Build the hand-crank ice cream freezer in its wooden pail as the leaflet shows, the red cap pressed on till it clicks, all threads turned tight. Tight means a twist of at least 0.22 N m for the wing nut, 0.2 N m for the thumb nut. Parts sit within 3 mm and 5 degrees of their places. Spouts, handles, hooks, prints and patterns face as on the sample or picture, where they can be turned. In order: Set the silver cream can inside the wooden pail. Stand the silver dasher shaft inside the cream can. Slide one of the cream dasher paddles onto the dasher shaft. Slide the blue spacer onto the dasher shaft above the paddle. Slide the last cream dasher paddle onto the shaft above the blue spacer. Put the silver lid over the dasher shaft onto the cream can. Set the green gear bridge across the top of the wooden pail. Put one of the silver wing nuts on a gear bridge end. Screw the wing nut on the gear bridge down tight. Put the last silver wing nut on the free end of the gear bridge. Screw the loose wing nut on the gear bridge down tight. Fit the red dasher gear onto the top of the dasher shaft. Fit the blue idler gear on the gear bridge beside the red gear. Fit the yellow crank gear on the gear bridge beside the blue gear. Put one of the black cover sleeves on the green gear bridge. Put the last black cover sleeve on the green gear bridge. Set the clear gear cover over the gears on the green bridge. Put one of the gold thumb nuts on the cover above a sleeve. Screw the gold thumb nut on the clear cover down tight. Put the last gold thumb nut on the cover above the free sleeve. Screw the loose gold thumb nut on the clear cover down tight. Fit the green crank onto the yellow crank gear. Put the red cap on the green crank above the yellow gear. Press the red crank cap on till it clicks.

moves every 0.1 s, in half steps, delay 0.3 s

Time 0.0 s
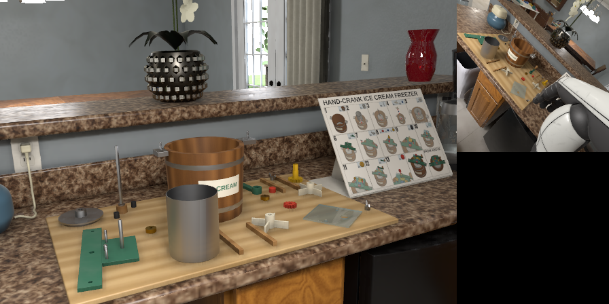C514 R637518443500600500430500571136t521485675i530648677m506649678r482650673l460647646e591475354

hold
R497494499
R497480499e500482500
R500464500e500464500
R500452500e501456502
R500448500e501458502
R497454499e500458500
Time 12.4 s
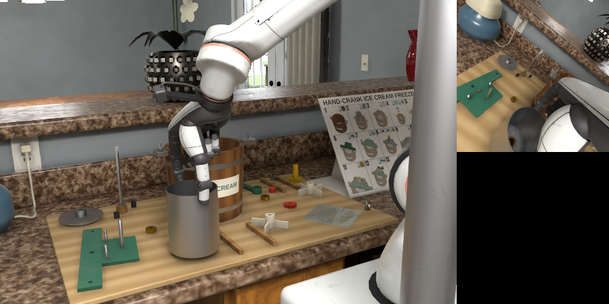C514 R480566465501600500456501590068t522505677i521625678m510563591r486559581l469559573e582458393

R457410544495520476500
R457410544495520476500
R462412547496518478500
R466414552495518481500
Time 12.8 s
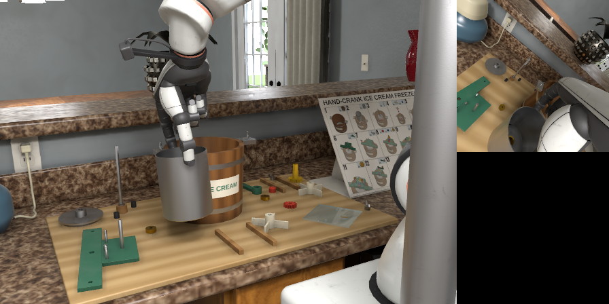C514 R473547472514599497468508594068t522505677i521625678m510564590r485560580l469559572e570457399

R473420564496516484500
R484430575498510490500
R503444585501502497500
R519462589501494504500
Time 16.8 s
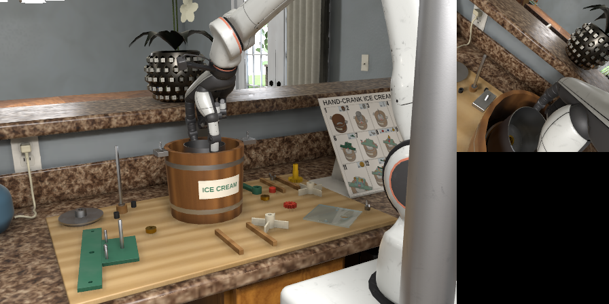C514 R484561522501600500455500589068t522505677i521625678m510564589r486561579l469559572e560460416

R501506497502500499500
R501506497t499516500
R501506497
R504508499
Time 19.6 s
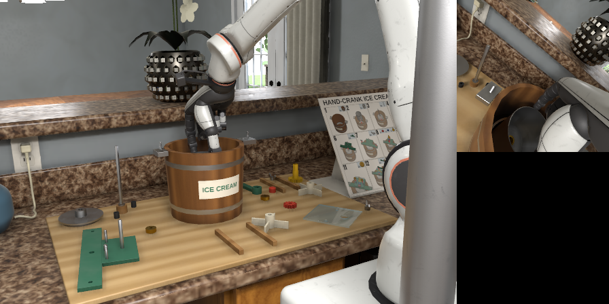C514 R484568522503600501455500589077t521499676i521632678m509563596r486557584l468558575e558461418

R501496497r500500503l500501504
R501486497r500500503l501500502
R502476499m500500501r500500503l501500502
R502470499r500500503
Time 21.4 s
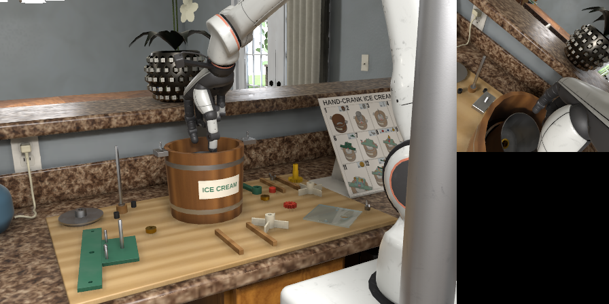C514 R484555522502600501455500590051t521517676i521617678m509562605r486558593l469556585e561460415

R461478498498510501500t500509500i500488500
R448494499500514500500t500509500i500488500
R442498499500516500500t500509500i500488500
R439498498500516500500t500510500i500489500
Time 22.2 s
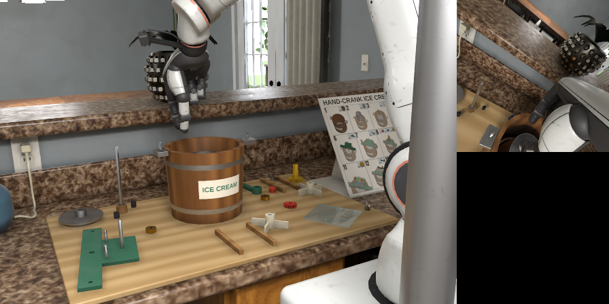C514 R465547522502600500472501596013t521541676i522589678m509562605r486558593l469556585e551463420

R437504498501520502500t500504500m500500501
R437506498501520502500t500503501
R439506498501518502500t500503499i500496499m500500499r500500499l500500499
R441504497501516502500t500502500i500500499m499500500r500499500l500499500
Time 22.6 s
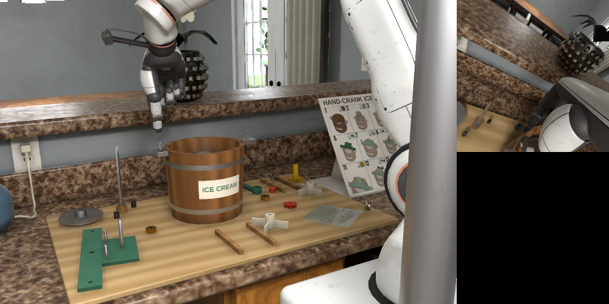C514 R451547522501600500487501599009t521544676i522586678m509562606r486557594l470556585e540468425

R445504497501514502500i500501500
R452504499500512500500
R466510500500508500500
R478516500501506502500r500501500l500501500
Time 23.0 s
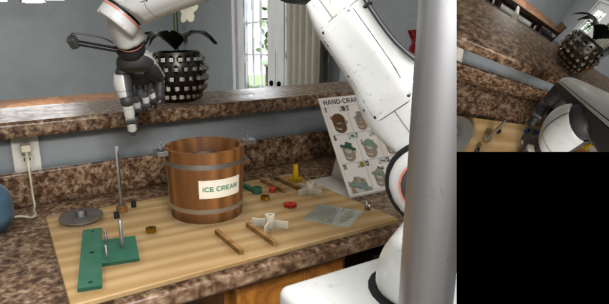C514 R439548522500600500499500600006t522546676i522585677m509562605r486557594l470555585e527477430

R491516499
R499508498
R504502499m501500500
Rm500500499
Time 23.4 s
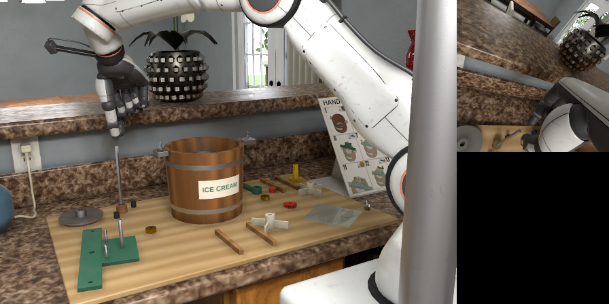C514 R431552522500600500505500600007t522546676i522587678m508562606r486557594l470556585e521482432

hold
Rm499500500
R502500499
R499506503500502500500
R498516505500504500500i500501500
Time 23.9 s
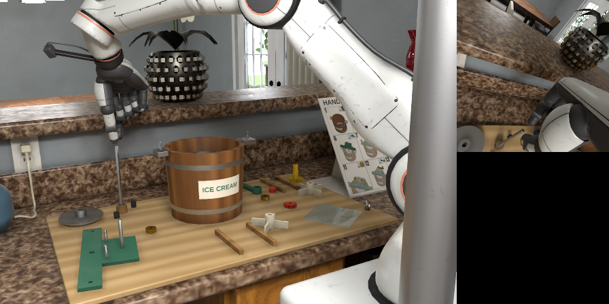C514 R431553522500600500505500600007t522546676i522587678m508562605r486557594l470556585e522482432

R499526503
R500532500
R502528499
R504520499i501500500
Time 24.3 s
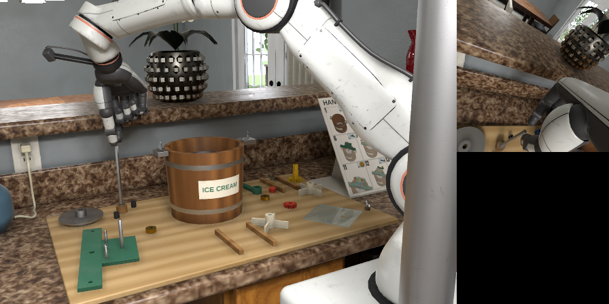C514 R430558523500600500507500600007t522546676i523587678m508562606r486557594l470556585e520484433

R504510499
hold
Ri500501500
hold
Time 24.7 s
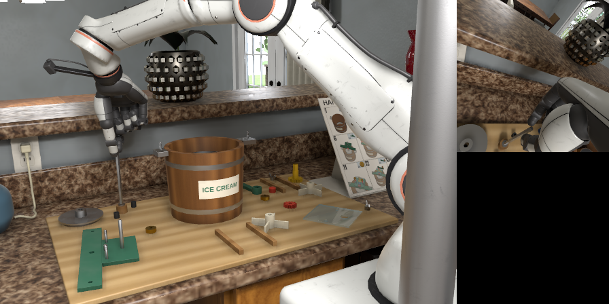C514 R430562523500600500507500600007t522546676i524586678m508562606r486557594l470556585e519484433

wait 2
Rt500505500i500497500
hold
Ri500497500
Rt500504500i500497500
Rt500504500i500497500
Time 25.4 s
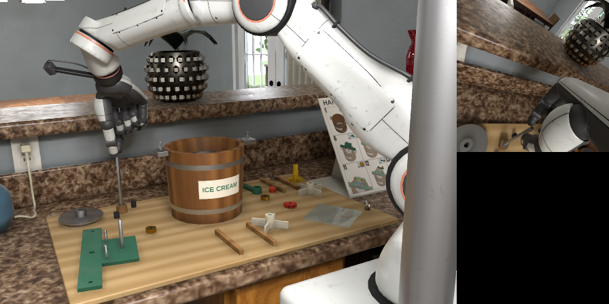C514 R430562523500600500507500600003t522550677i524585678m508562606r486557594l470556585e519484433

Rt500504500i499496500m501500500
Rt500504500i499496500
Rt499500500i499500500
Rt500505498i500496498m500500498r500500499l501500499
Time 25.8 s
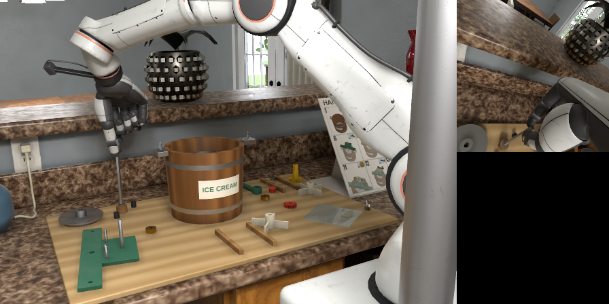C514 R430562523500600500507500600000t522554677i523581678m509562606r486557594l470556585e519484433

Rt501509497i502492497m500499495r500500496l501500496
Rt502512496i502489496
Rt501511496m500500495r500500496l501501496
Rm500500495r500500496l501501496
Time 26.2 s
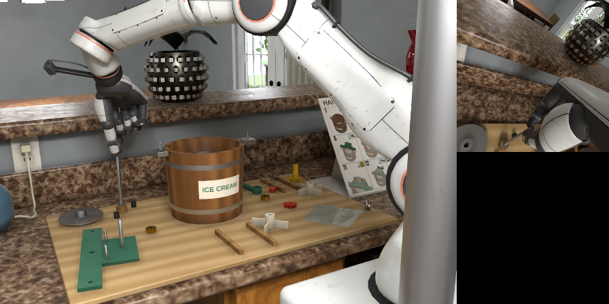C514 R430562523500600500507500600000t521555676i523580678m509562603r486557591l470556582e519485433

Rr500500496
Rm500500496r500501496l500501497
Rm500500496r500501496l500501497
hold
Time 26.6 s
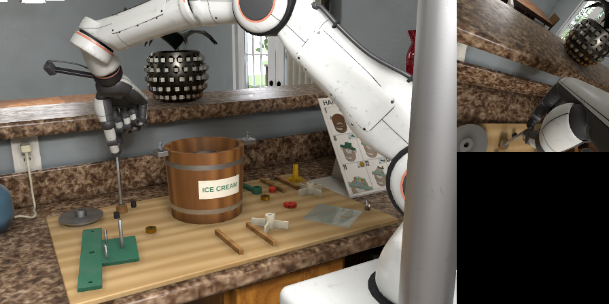C514 R430562523500600500507500600000t521556676i523580677m509562598r486557587l470557578e519485433

R504490500m500500496r499501496l500501497
R504478500
R504466499m500501496r499501497l500501497
R503456497
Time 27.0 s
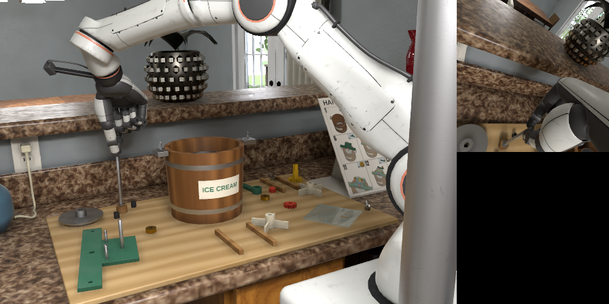C514 R430561523500600500507500600000t521556676i523580677m509562593r486558583l470558575e520484433

R504456499m500501498r500502498l500501499
R502462499
R502476499
hold
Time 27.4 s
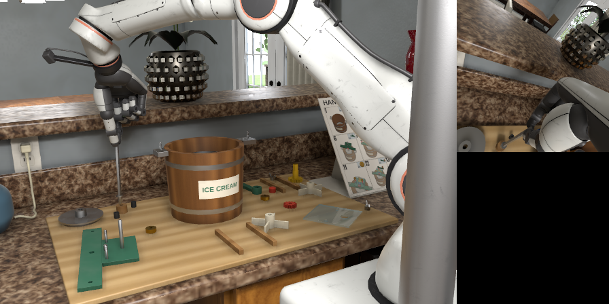C514 R430553523500600500507500600000t521556676i523580677m509563590r486559580l469559572e520484432

hold
hold
hold
R510486503498498501500
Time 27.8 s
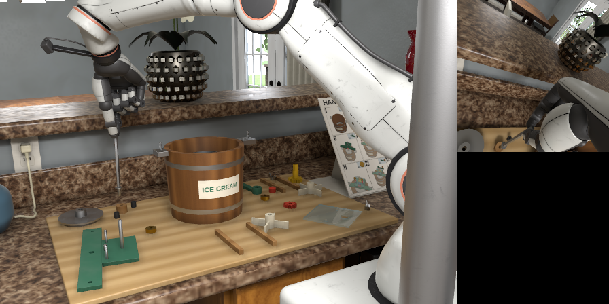C514 R430550523500600500507500600000t521556676i523580677m509564589r486560579l469560572e520484432

R517472506494496502500
R530450512487494505500
R541434516481492505500
R551416521476488505500
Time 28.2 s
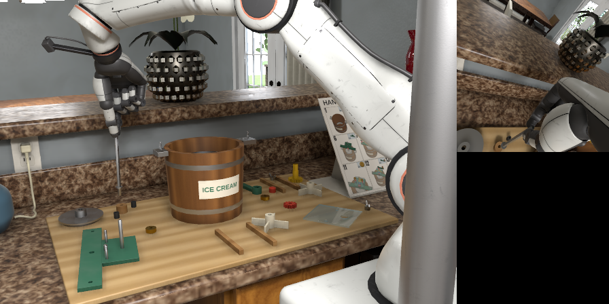C514 R431548524499600498505502600000t521556676i523580677m509564589r486560579l469560572e521483433

R558408523476486505500
R565410518480488503500
R572416513484490502500
R581426505492492501500
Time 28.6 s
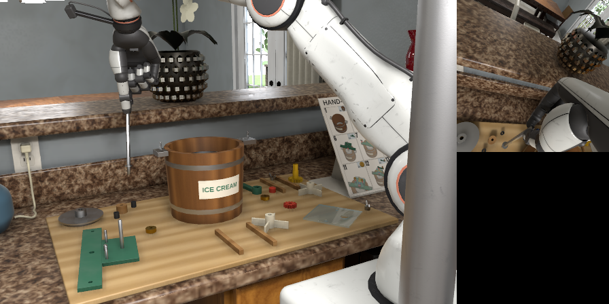C514 R441531527497598482497518598000t521556676i523580677m509564589r486560579l469560572e526483439

R589440498502494499500
R585458487509496496500
R577478483514498497500
R572490481516500496500
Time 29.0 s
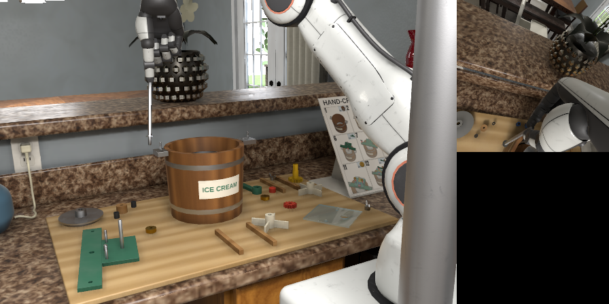C514 R458515529497597476490523597000t521556676i523580677m509564589r486560579l469560572e535477439

R575494478520502497500
R578498474523502498500
R567514474520502497500
R547538482514502497500
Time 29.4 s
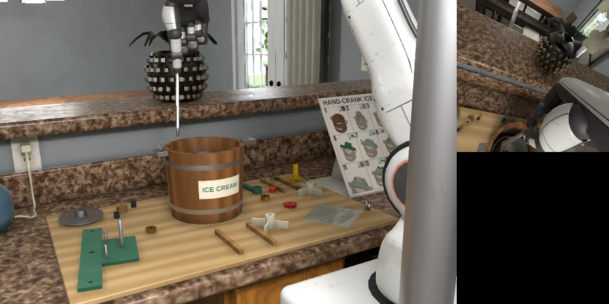C514 R476512525499600491491509599000t521556676i523580677m509564589r486560579l469560572e551464423

R524562491507500497500
R511574496
R504576499
R502574499
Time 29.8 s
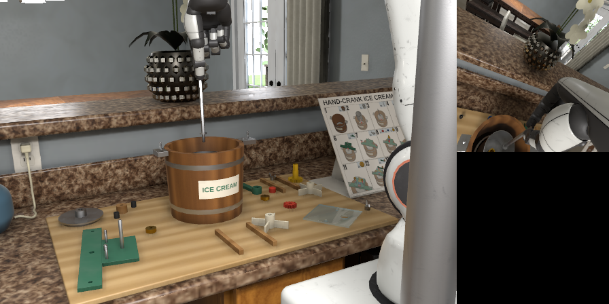C514 R485520522500600500491500600000t521556676i523580677m509564589r486560579l469560572e561459411

R502574499
R502568499
R504560499
R504542499
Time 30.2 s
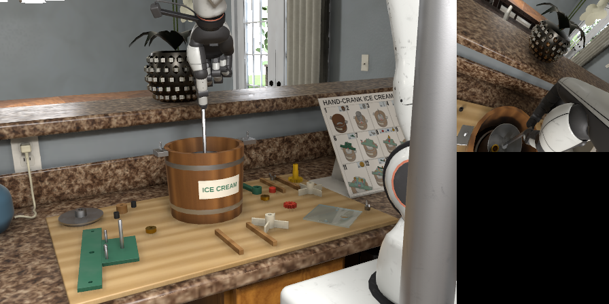C514 R485537522500600500491500600000t521556676i523580677m509564589r486560579l469560572e561459412

R504522499
hold
hold
hold
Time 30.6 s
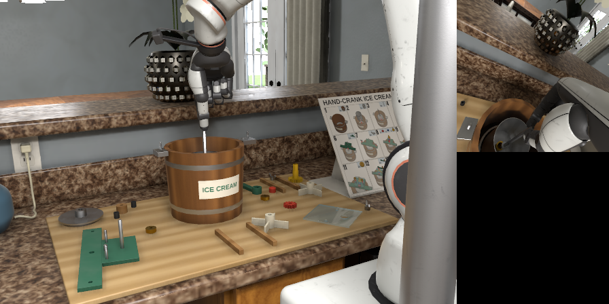C514 R485548522500600500491500600000t521556676i523580677m509564589r486560579l469560572e559460413

R501498497
R501498497501502502500
R501502497504508500500
R501504497506512500500
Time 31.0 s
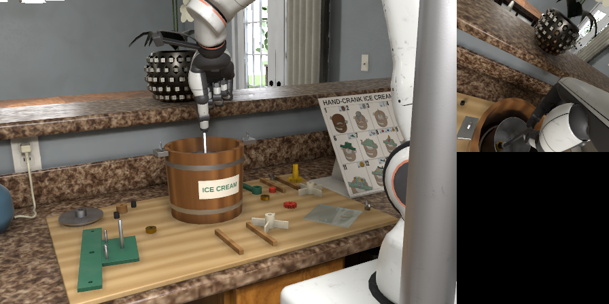C514 R485548522500600500491500600000t521556676i523580677m509564589r486560579l469560572e560460413

R500508496506512500500
R501510497506510500500
hold
hold
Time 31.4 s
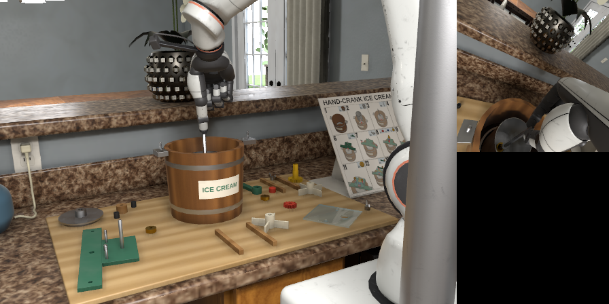C514 R485549522500600504498496600000t521556676i523580677m509564589r486560579l469560572e559460413

hold
R501498497
hold
R502502499
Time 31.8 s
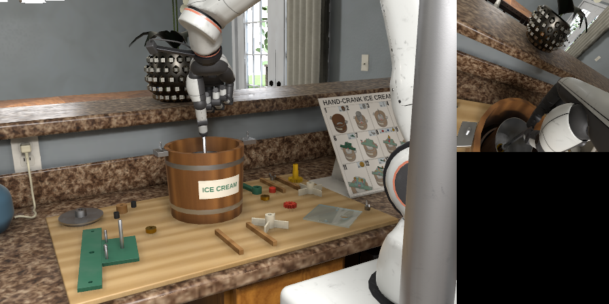C514 R485550522500600505501495600000t521556676i523580677m509564589r486560579l469560572e559460413

R502506499
R504508499501500502500
R504508499
R504508499
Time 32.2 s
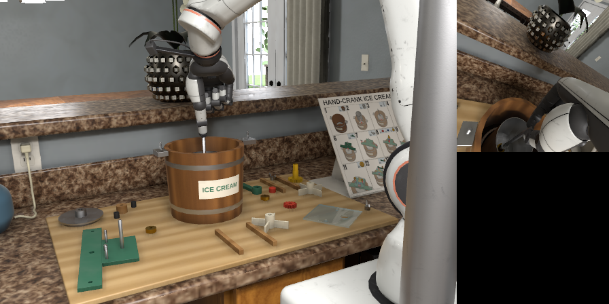C514 R484552522500600505500495600000t521556676i523580677m509564589r486560579l469560572e558460413

R501510497
R501510497
R502510499
R504510499
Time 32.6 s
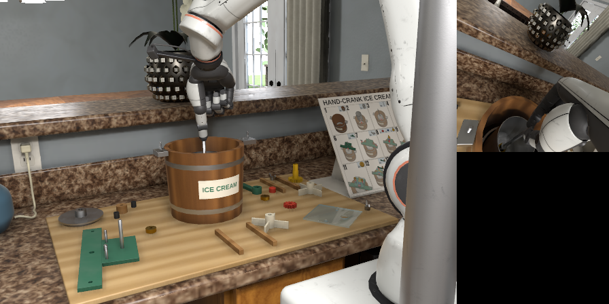C514 R485554522500600505501495600000t521556676i523580677m509564589r486560579l469560572e558460413

R504508499
R502508499
R502508499
hold
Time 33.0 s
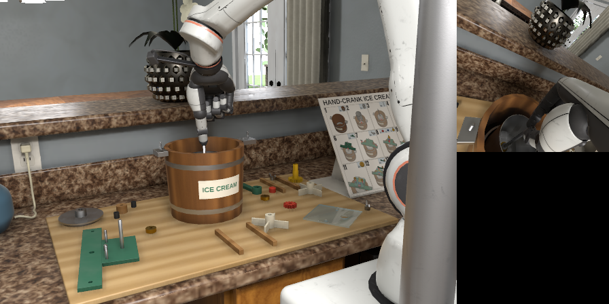C514 R485556522500600505501495600000t521556676i523580677m509564589r486560579l469560572e558460414

R504498499
hold
hold
hold
hold
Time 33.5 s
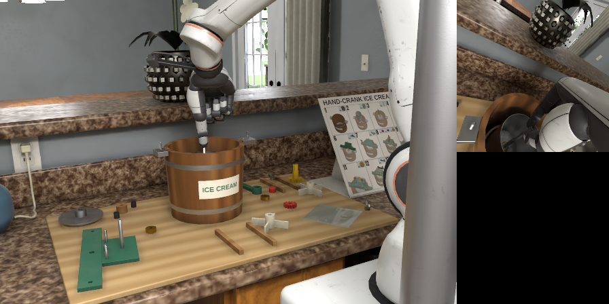C514 R485557522500600505501495600000t521555676i523580678m509564589r486560579l469560572e557460414

hold
Rt502508498i501491497
Rt501503499i501497499
Rt500499500i500501500
Rt500499500
Rt500498500i500502500
Rt500498500i500502500
Rt500494500i499506500m500500502r500499501l500499501
Rt500488500i498511500m500497505r500499505l501497504
Rt500485500i498514500m500498510r500498505l502495506
Ri499510500m500499506r500498510l500499506
Rm500500504l500499504
